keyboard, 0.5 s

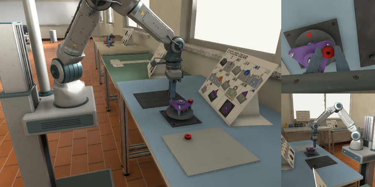R 142 336 871, 0 100 1, -11 -1 99, 24. Base. Camera 441, 0 36 93, 100 1 0

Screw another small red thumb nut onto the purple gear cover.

> a1 f18 w1 e2 x24
